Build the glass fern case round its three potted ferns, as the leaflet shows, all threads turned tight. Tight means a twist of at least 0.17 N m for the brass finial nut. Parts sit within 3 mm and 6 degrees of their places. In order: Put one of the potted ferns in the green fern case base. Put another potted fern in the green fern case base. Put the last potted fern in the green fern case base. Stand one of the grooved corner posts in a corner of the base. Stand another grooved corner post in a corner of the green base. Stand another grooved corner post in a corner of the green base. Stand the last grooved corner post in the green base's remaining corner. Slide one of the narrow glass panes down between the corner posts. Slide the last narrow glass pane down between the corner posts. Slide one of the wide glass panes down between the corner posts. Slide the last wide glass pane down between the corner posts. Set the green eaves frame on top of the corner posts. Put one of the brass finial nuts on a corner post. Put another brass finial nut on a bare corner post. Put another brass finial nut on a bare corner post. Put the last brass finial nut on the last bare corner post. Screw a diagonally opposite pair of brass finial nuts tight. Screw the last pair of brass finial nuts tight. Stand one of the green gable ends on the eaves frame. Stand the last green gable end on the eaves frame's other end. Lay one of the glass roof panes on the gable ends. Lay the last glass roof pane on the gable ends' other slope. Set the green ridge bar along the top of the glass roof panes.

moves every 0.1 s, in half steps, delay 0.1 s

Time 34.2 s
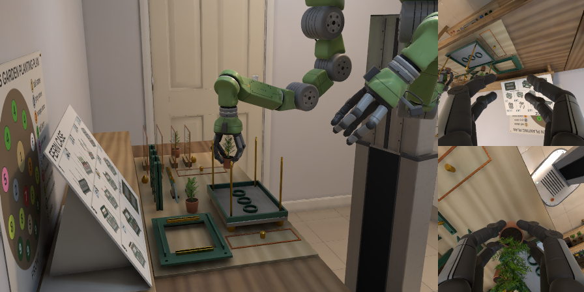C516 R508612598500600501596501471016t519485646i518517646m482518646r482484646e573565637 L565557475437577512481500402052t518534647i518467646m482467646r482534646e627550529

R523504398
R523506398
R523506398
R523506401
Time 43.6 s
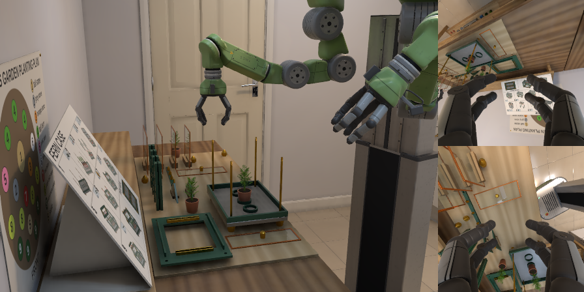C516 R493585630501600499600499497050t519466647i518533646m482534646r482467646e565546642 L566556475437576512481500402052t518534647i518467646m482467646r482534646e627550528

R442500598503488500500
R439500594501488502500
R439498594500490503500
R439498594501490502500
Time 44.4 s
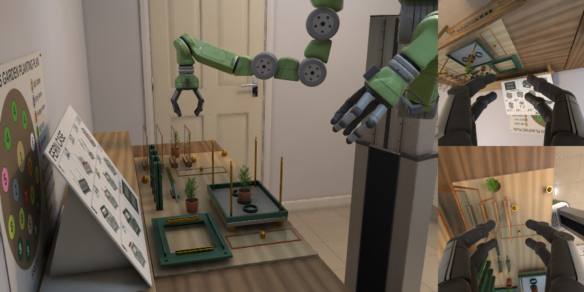C516 R466585673502600500599499515050t519466647i518533646m482534646r482467646e537537659 L565556476437576512481500402052t518534647i518467646m482467646r482534646e627550528

R442512590502492503500
R450530577502492503500
R464552557501494504500
R480564534501496504500
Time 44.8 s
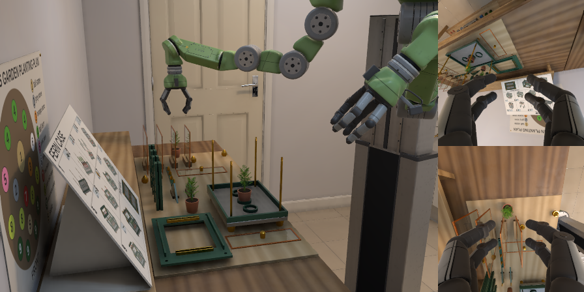C516 R454590691502600499598498521050t519466647i518533646m482534646r482467646e526533668 L565556476437577512481500402052t518534647i518467646m482467646r482534646e627550528

R492560516501496504500
R499542506
R502520499
hold
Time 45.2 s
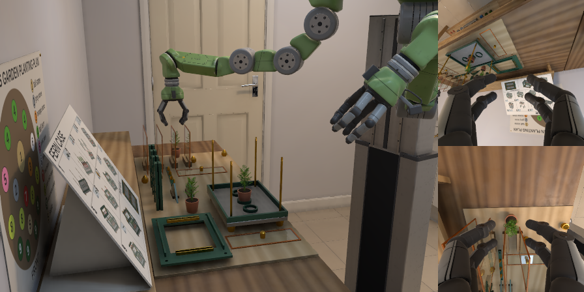C516 R452601694501600499597499523050t519466647i518533646m482534646r482467646e525537669 L565556476437577512481500402052t518534647i518467646m482467646r482534646e627550529

R503498498501500502500
hold
hold
hold
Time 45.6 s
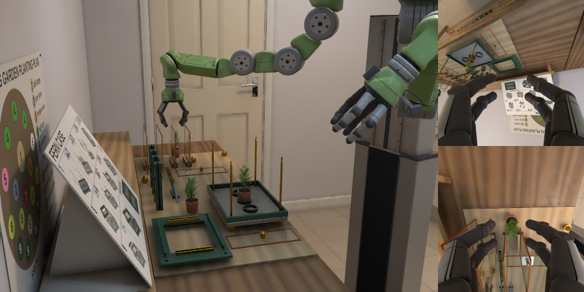C516 R452602694500600500597500523050t519466647i518533646m482534646r482467646e525537669 L565556476437577512481500402052t518534647i518467646m482467646r482534646e627550529

hold
R505498497
hold
hold
hold
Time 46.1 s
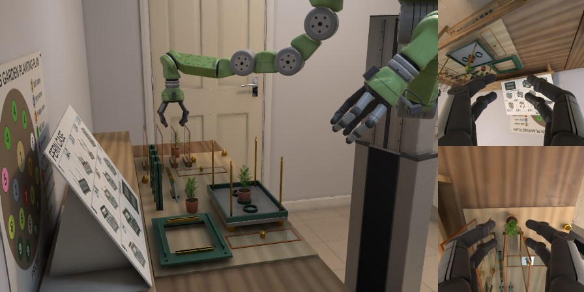C516 R452602694500600500597500523050t519466647i518533646m482534646r482467646e525538669 L565556476437577512481500402052t518534647i518467646m482467646r482534646e627550529

R503510500
R503520500
R503514500
hold
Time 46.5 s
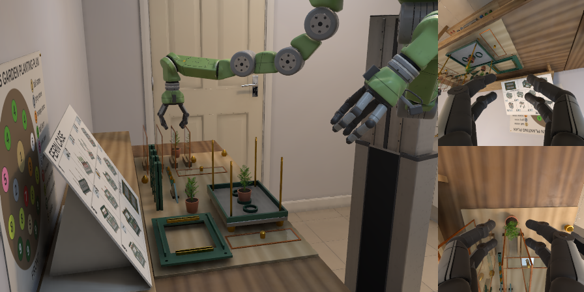C516 R452605694500600500597500523050t519466647i518533646m482534646r482467646e525539669 L565556476437577512481500402052t518534647i518467646m482467646r482534646e627550529

hold
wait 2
R504516499
R504538499
R504550499
